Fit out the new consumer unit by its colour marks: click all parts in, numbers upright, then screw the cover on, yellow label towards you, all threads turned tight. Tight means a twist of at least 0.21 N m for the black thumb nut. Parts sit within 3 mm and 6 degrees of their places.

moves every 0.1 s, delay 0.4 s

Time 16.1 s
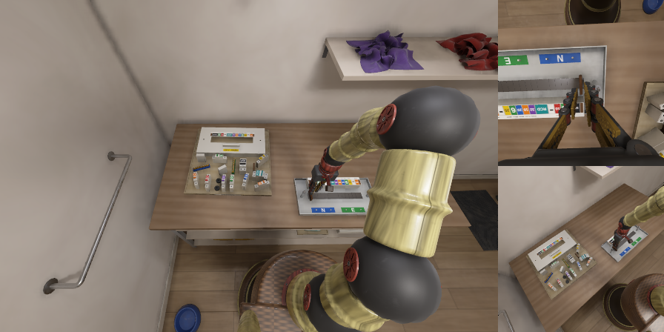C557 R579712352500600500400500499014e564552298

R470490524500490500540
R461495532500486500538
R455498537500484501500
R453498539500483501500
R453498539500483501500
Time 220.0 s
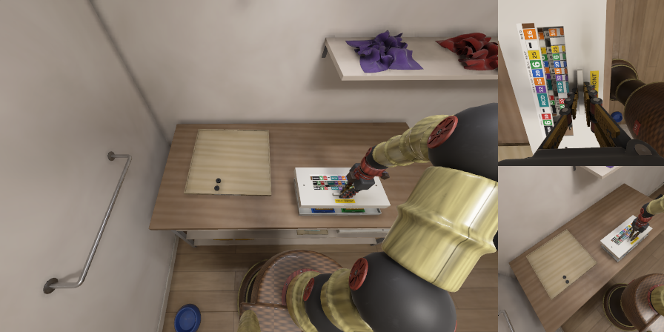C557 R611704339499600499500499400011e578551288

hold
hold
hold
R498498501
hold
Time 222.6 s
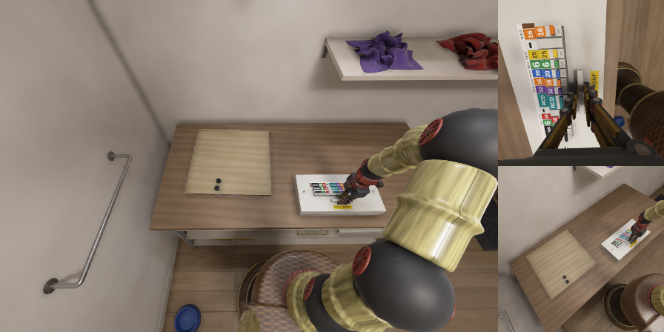C557 R612716340500600500501500400011e582557293

hold
hold
R499498498
R499494498
R499491498
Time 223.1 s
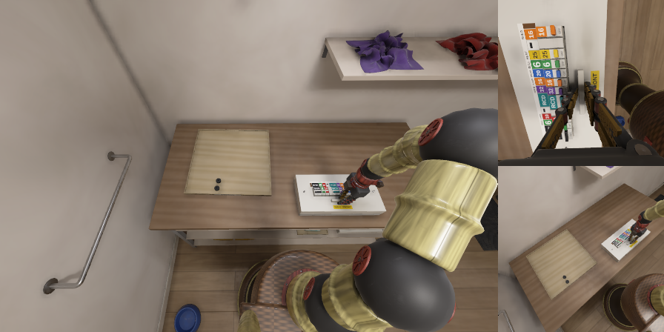C557 R612716340500600500500500400021e582557293

R499490499
R499493499
R499496499
hold
hold
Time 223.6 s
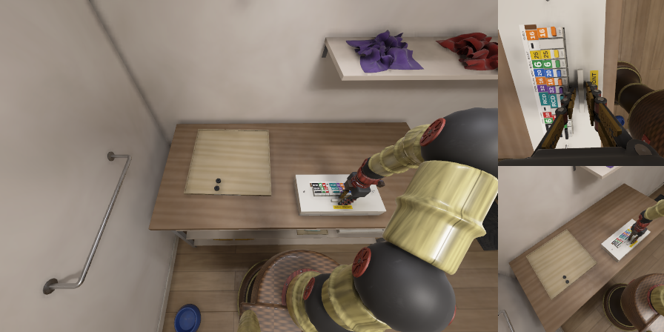C557 R612713340500600500500500400022e581555291

hold
hold
R499498498
hold
R499499498
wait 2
R494489500500498500516
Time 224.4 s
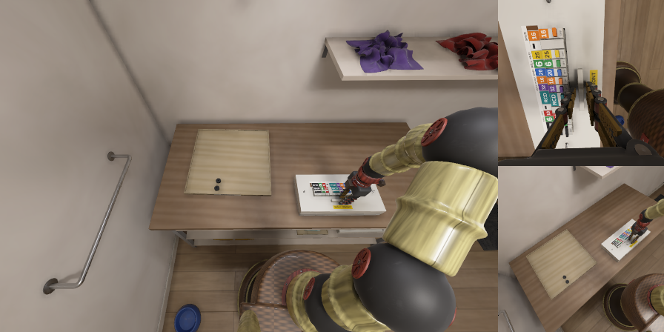C557 R612713339500600500501500400022e580555291

R486480501500496500500
R471478503500492499500
R457484505500488500500
R443491508500484500500
R436496510500481500500
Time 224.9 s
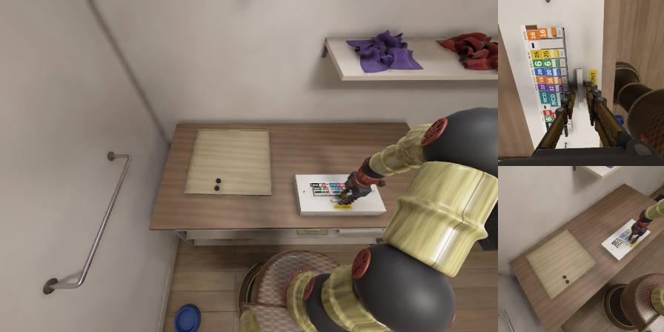C557 R611712339500600500501500400022e579554290

R431499509500480501500
R431499509500480501500
R431499509500480501500
R432499510500480502500
R432499510500480502500
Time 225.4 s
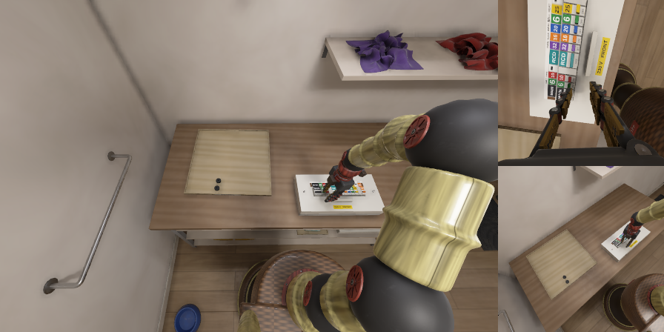C557 R588705343501600500524500403038e566548288

R432499510500479502500
R432499510500479502500
R432499509500480502500
R432499509501480502500
R432501510501480502500
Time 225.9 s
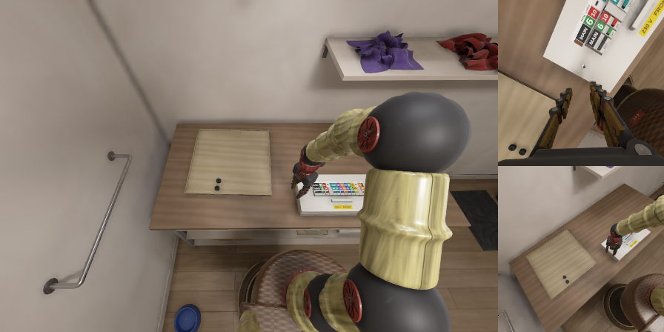C557 R550705349502600500559499419038e547548290

R432504510500480502500
R432509510500480502500
R432514510500480502500
R432517510500480502500
R432518510500480502500
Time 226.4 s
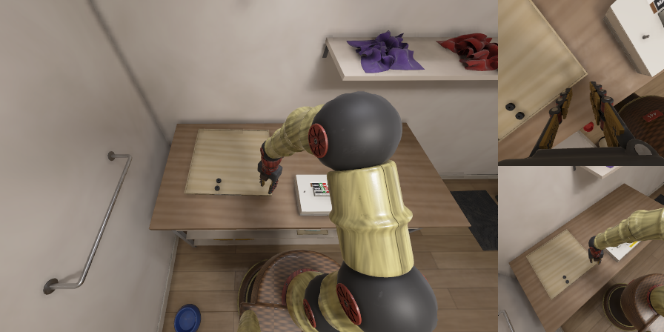C557 R519705353502600500582499443038e534551293

R433519510500480501500
R438517509501481501500
R446514508501483502500
R461508506501488502500
R476504503500493502500
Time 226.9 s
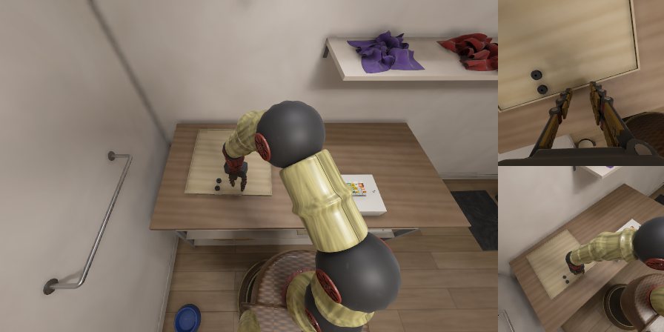C557 R480714359501600499598499478038e511564302

R490501502
R497499501500499501500
hold
hold
hold
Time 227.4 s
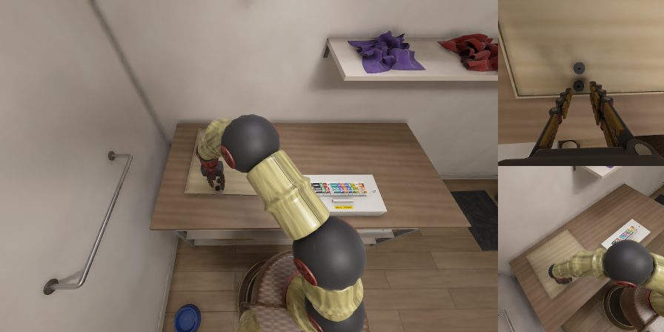C557 R460720361501600500600499500038e502571304

hold
R502498499
R503498499
hold
hold
hold
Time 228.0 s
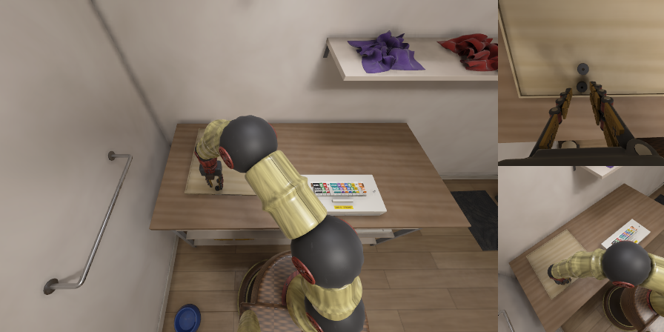C557 R459720362500600500600500501038e502572305

R501503499
R501508499500499500500
R502513499
R501516499501498501500
R502515498
R501510498
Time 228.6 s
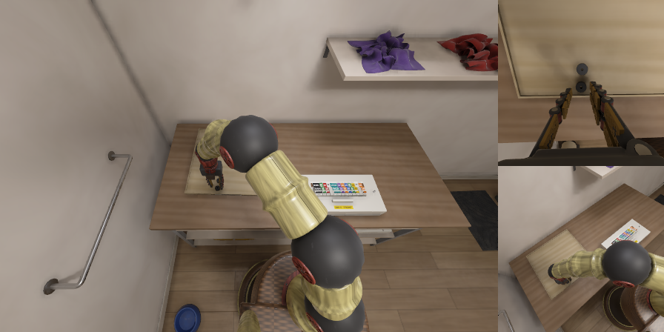C557 R459721362500600500600500501038e501573306

R501504499500500500500
hold
hold
hold
R501498499500500500476
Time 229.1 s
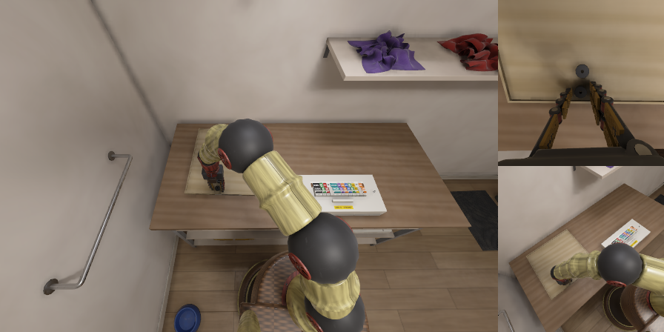C557 R460728362500600500600500503038e500576307

hold
hold
hold
hold
hold
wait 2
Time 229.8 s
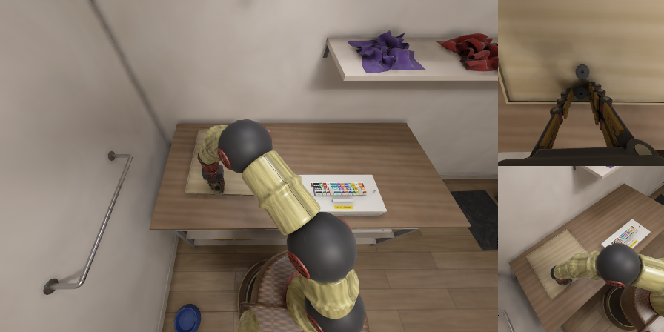C557 R460729362500600500600500503029e500577308

hold
hold
hold
hold
R508489498
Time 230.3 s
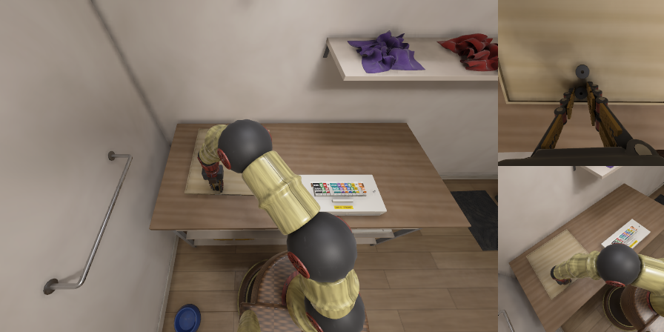C557 R460729362500600500600500503025e500577308

R517478497500502500500
R532463496500504500500
R546454494500505500500
R558453493500506500500
R565461492500507499500
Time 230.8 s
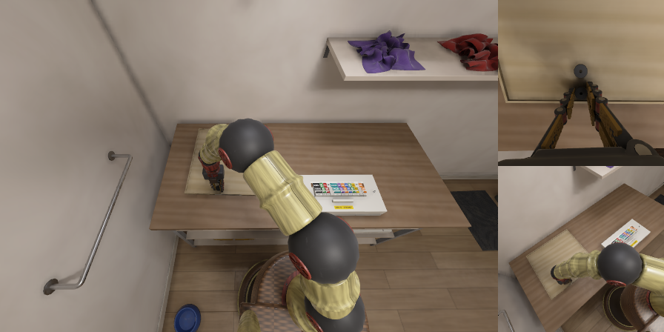C557 R463725361500600500600500502025e503573306

R568477492499508499500
R567490493499508499500
R568498493499508499500
R568499493500508498500
R568499492500508498500
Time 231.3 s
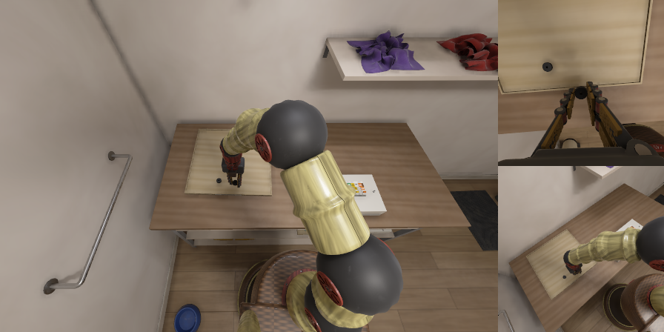C557 R490706359499600501600501491025e521556297

R568499491500508499500
R568500491500508499500
R569502492500508499500
R568503494500508499500
R567505493499508499500
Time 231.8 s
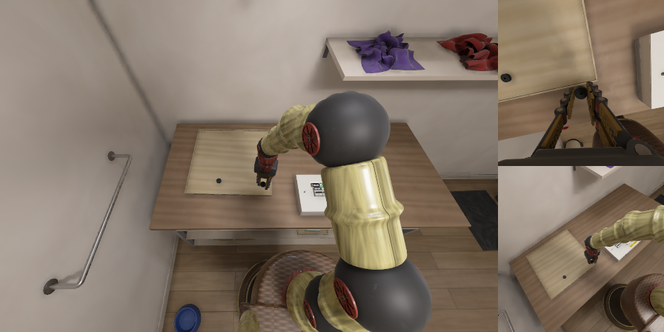C557 R521706356499600500598501478025e535552295

R562505493500507498500
R554505493500506498500
R539503495500504498500
R525501497500503499500
R512500499
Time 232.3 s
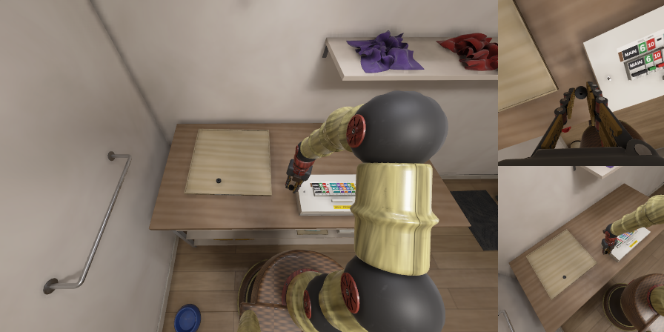C557 R557708352499600500593501464025e553551294

R504499499
hold
hold
hold
R501501500
